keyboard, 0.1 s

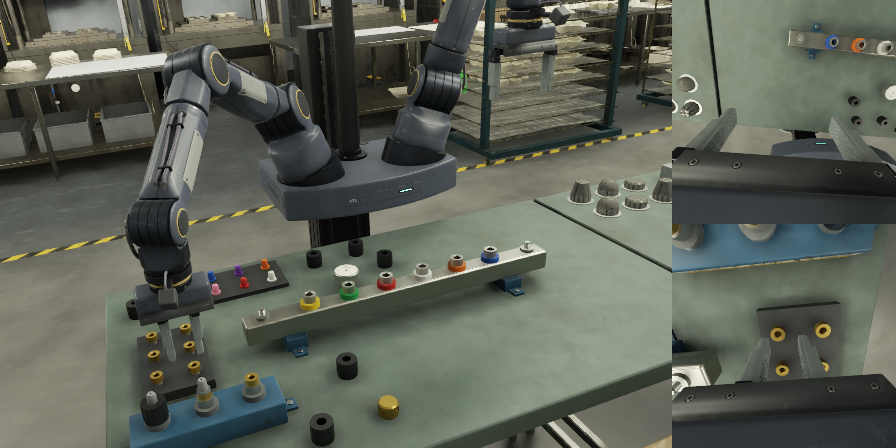R -281 548 758, 0 100 0, -94 0 -34, 33. L 350 251 1142, 0 100 0, -94 0 -35, 110. Base. Camera 1437, -3 41 91, 100 7 0

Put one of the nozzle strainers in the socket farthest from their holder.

R> d1 f6 s1
